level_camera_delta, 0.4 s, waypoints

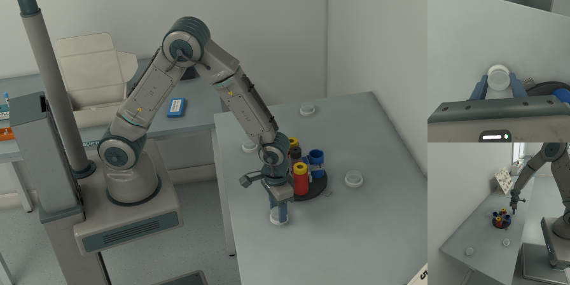R 59 1100 1131, 0 100 0, -37 0 93, 44. Base. Camera 1976, -7 60 80, 99 11 0

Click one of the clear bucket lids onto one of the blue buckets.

R500500500500500500490 B500500500
